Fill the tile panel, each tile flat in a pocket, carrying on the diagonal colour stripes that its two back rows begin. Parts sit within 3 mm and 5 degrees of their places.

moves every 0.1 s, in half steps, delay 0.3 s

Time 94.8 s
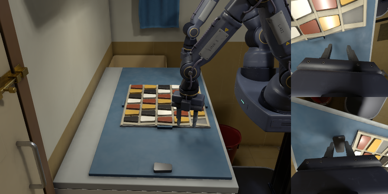C529 R557652579500600500527500404035e598527590 L538653462500600500596500473048e584530459

R504500413498516499500 L457500414499402502500
R502498412500516500500 L457500412500398500500
R504498413500516500500 L458498417500400500500
R504498413500518500500 L457498414498400499500
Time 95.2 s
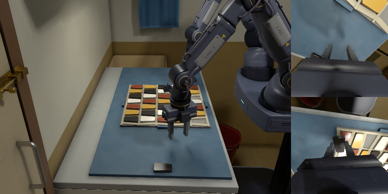C529 R557652558500600500512500401035e595526576 L527653442500600500585500552048e577535457

R504502417497516501500 L457502418497406501500
R504506425497514501500 L461510426499414502500
R502512448500510500500 L477520450499440502500
R502516473500506500500 L490528473500468500500
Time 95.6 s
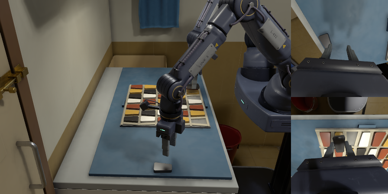C529 R558652540500600500500500400035e593527563 L518653424500600500531500595048e569544456

R503512492 L498520493
hold
hold
hold
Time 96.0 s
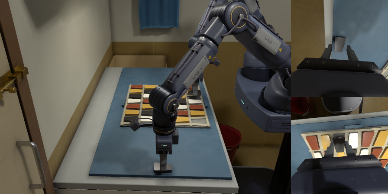C529 R558655533500600500495500400035e591529556 L514658417500600501502499600048e563551454

hold
hold
R501498503 L503498505
R501498504
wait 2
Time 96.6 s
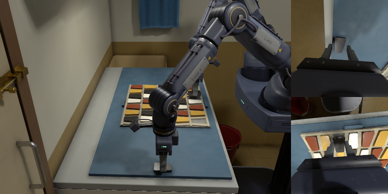C529 R558655533500600500495500400035e591529556 L514658417500600500502500600048e564551454

hold
L502498501500504500500
L502498501500508500500
L502502501500508500500
R502502501 L504506501
